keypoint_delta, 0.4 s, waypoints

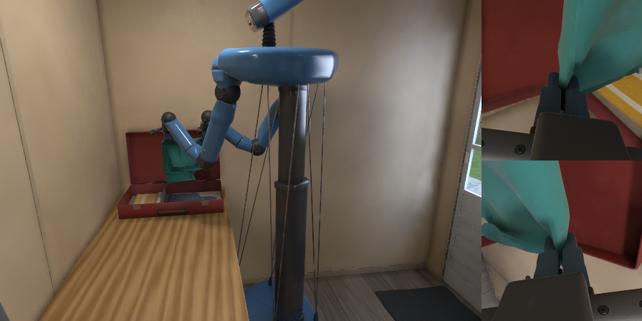R -230 392 1881, -21 70 69, -20 -72 67, 8. L -433 388 1809, -22 70 68, 21 71 -67, 8. Base. Camera 785, -1 27 96, 100 2 0

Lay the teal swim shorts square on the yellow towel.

R486577580527503502535511498 L478558614527501506535508502 B500500500
